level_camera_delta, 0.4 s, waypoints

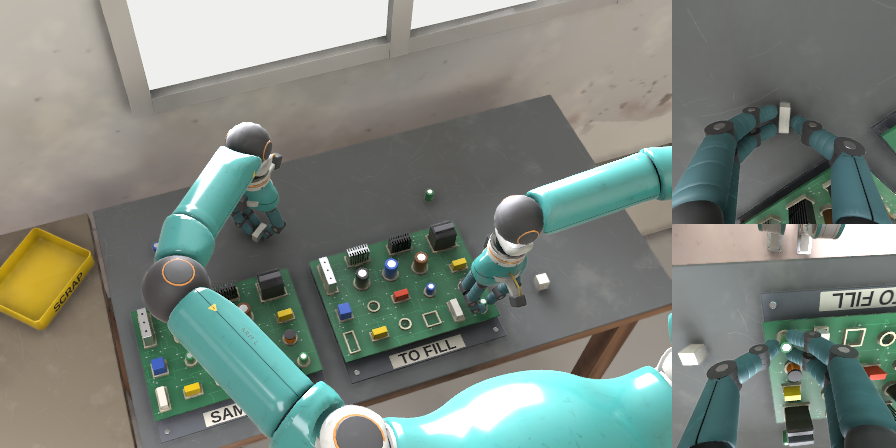R 260 1240 693, -6 100 -2, -95 -6 -32, 5, tips 0 -13 145, 12 10 146, -12 10 147. L -134 1263 855, 0 100 0, 85 0 -52, 14, tips 0 16 145, 12 -15 147, -12 -15 147. Base. Camera 1289, 0 83 56, 100 -1 0

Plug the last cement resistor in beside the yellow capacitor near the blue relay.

R499502499500500500510t500496500i500506500m500506500 L500501500500500500486t500495499i500505499m500506499 B500500500
